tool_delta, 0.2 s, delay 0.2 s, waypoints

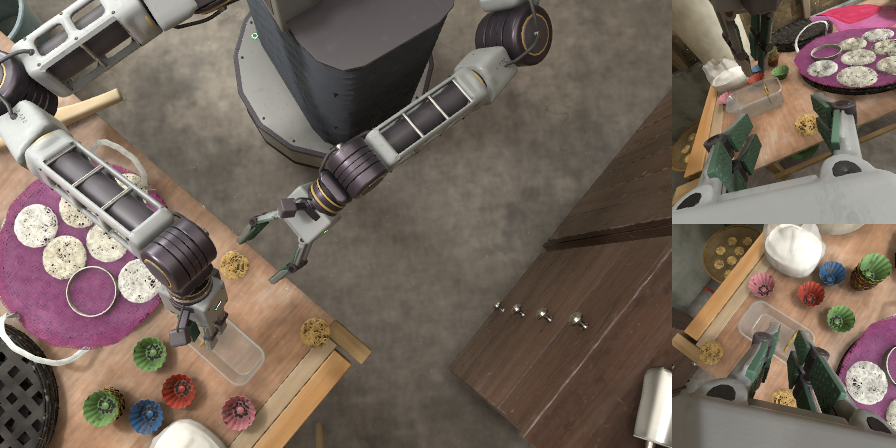R -218 921 -81, -4 87 -49, -92 16 36, 22. L -125 951 43, -68 46 -57, -64 0 77, 77. Camera 1061, 0 99 10, 100 0 0

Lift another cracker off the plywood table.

R501498489515488492500 L498513522500501500499
